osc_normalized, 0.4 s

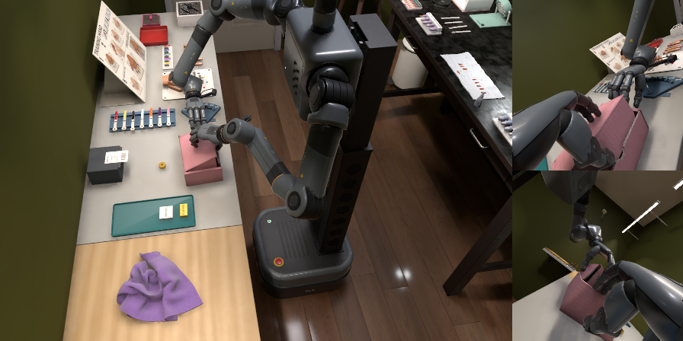R 430 -154 60, 0 73 -68, 0 68 73, 49, tips 17 14 123, 27 80 125, 6 79 125, -16 80 121. L 414 -29 108, 14 -27 -95, -82 51 -26, 63, tips 18 -6 124, 27 -85 124, 6 -85 124, -15 -77 121. Base. Camera 435 1072 1218, -12 -64 -76, -99 17 1

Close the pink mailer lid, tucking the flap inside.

[0.104, -0.138, 0.205, 0.000, 0.000, 0.000, 0.01, 0.000, 0.000, 0.000, 0.000, 0.000, 0.000, 0.000, 0.072, 0.012, 0.000, 0.000, 0.000, -0.064, -0.005, -0.069, -0.009, 0.373, -0.011, -0.11, -0.002, -0.012, 0.000, 0.000, 0.006, 0.000, 0.000, 0.000, 0.000, 0.000, 0.000, 0.000, 0.000, 0.000, 0.000]
